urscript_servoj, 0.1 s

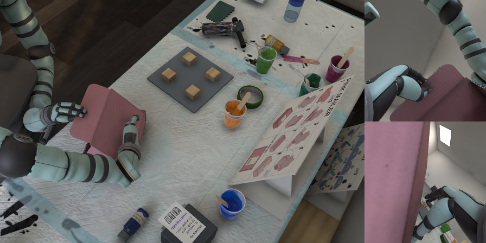R joints 88 35 -120 61 13 65 26, 533 -36 97, 3 55 -83, -16 83 54, 81, tips 8 -9 103, 18 87 105, 3 88 105. L joints 19 6 -67 92 -93 -86 129, 387 -61 187, 100 -8 4, 4 0 -100, 0, tips 13 -41 101, 17 -49 106, 1 -49 107. Torso joints 247. Base. Camera 740 -641 1089, -6 57 -82, 98 17 5
servoj([1.5331, 0.6171, -2.0897, 1.0560, 0.2287, 1.1306, 0.4589]) # right
rq_move(0) # right
set_thumb([0.008, -0.009, 0.103]) # right
set_index([0.018, 0.087, 0.105]) # right
set_middle([0.003, 0.088, 0.105]) # right
servoj([0.3375, 0.0965, -1.1719, 1.5986, -1.6235, -1.5090, 2.2459]) # left
rq_move(255) # left
set_thumb([0.013, -0.041, 0.101]) # left
set_index([0.017, -0.049, 0.106]) # left
set_middle([0.001, -0.049, 0.107]) # left
set_torso([0.247])
set_base([0.000, 0.000, 0.0000])

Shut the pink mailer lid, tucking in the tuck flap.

servoj([1.5335, 0.6375, -2.0821, 1.1079, 0.2670, 1.0762, 0.4758]) # right
rq_move(55) # right
set_thumb([0.038, 0.004, 0.104]) # right
set_index([0.018, 0.088, 0.104]) # right
servoj([0.3922, 0.0924, -1.1445, 1.5462, -1.6478, -1.5262, 2.2997]) # left
set_thumb([0.018, -0.064, 0.087]) # left
set_index([0.016, -0.024, 0.093]) # left
set_middle([0.005, -0.031, 0.098]) # left
set_base([0.000, 0.000, 0.0001])
